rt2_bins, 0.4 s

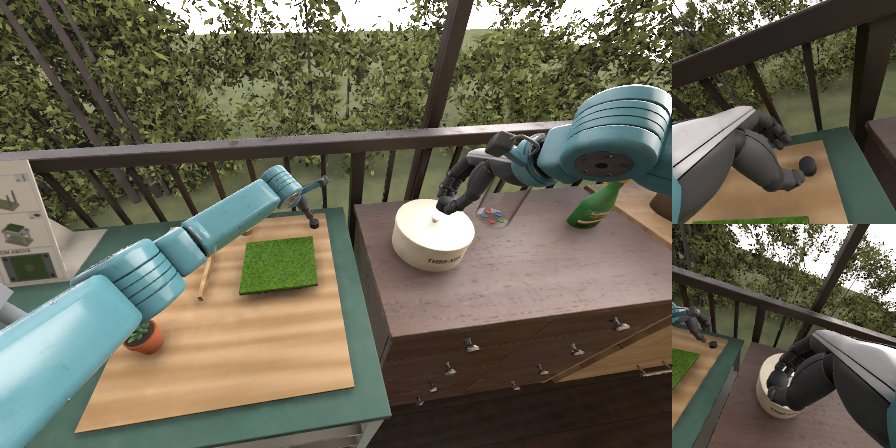R 498 -202 273, 7 37 -93, 99 -17 0, 22, tips 15 28 124, 24 66 125, 6 66 125. L 697 85 80, 18 -33 -93, -88 -47 0, 44, tips 15 -17 124, 24 -76 125, 6 -76 125. Base. Head 0 44. Camera 141 0 557, 72 0 -69, 0 -100 0

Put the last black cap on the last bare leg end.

0 128 128 128 128 128 128 234 128 128 128 128 128 128 128 128 128 133 122 124 128 129 127 138 128 128 128 128 128 128 128 128 128 128 128 128 128 128
